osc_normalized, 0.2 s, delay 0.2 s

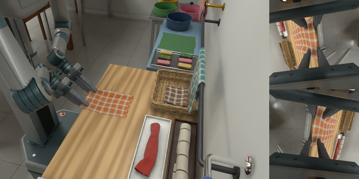R 345 -125 827, 73 5 -68, 68 0 74, 26. L 347 -18 830, 74 -5 -68, -68 0 -74, 29. Base. Camera 766 -798 1616, -17 73 -67, 97 25 3

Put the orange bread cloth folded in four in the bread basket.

[-0.011, 0.000, 0.012, 0.000, 0.000, 0.000, 0.81, -0.019, -0.003, 0.005, 0.003, 0.005, 0.001, 0.83, 0.000, 0.000, 0.000]
